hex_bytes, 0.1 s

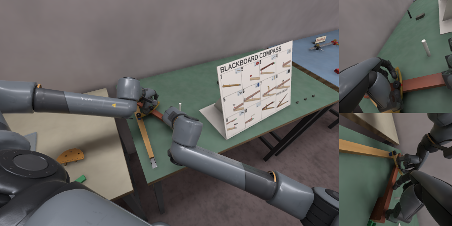R 32 520 401, 34 84 42, -70 -8 71, 35, tips 17 11 123, 27 82 125, 6 44 75, -13 40 67. L -87 532 500, 0 100 1, -29 1 -96, 16, tips 17 -24 107, 26 -69 109, 6 -44 75, -13 -40 67. Base. Head 25 49. Camera 569, 0 75 66, 100 0 0

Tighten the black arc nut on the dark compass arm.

800800800800800800A1C8008008008008008008008008008008008008028028127FA8027F1D6D7FF7EC800801814800800800800800800800800800800800800
